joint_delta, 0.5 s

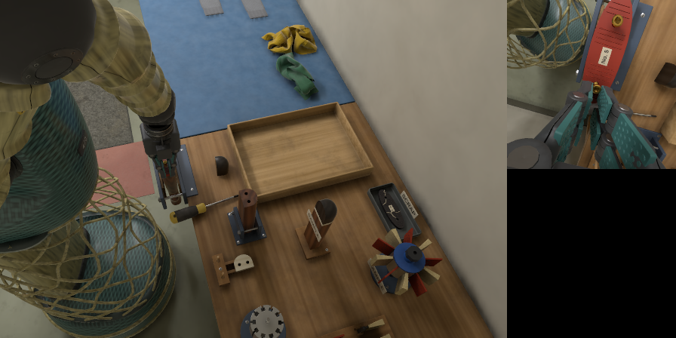R joints 147 7 45 143 123 33 -14, 375 1 158, -4 -4 -100, 96 27 -5, 10. Torso joints 643. Base. Camera 549 -521 983, 5 53 -85, 100 -2 5

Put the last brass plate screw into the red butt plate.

R498497499501495496505498 B500500500
